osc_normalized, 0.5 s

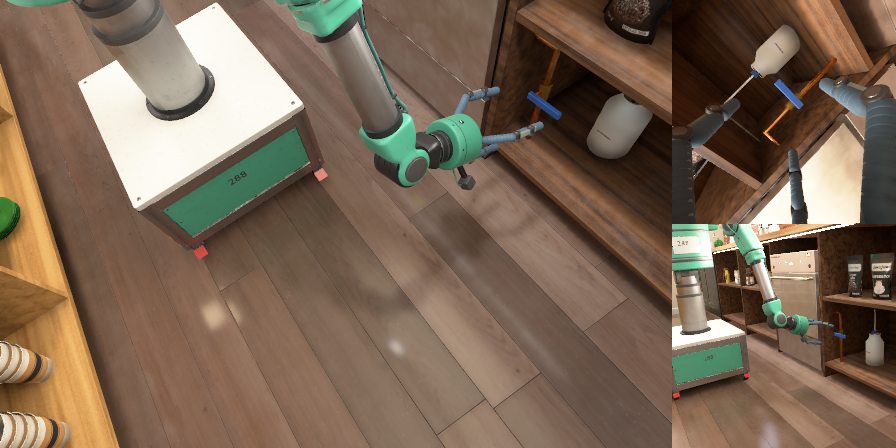R 636 557 333, 2 93 -36, 1 -36 -93, 128. Camera 1023 31 1113, -47 10 -88, 53 83 -18

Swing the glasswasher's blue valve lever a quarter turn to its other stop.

done
